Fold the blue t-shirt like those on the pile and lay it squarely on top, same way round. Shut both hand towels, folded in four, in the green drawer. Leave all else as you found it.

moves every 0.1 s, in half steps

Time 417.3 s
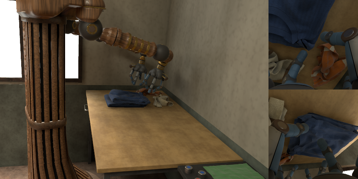C514 R536624741469595506407469518036t500473679i646500658m500528679r354500657e536539635 L509629804483598498404484521050t500535679i646500657m500465679r354500657e419530802

L492464501496504509500
L492466501496504509500
L492466501496504509500
L490466503496502509500e523484492
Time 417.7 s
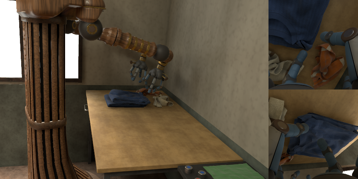C514 R536624741469595506407469518036t500473679i646500658m500528679r354500657e536539635 L507621805476597495405478524050t500535679i646500657m500465679r354500657e422527802

L489468502496502509500e523484492
L490470500496504509500e524490490
L490470500496504509500e524492490
L490470503497502508500
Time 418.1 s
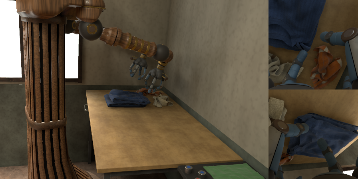C514 R536625741469595506407469518036t500473679i646500658m500528679r354500657e536539635 L505615806470595493408473527050t500535679i646500657m500465679r354500657e424523801

L490472503499502509500
L489474502497502508500
L490476500497502508500
L492480501498502506500
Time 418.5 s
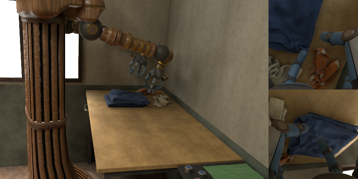C514 R536624741469595506407469518036t500473679i646500658m500528679r354500657e536539635 L502610807465593491410468529050t500535679i646500657m500465679r354500657e425521801

L497488498
hold
hold
R501496491498502499500t500499500m500501500 L497498493500504500500t500501500m500499500
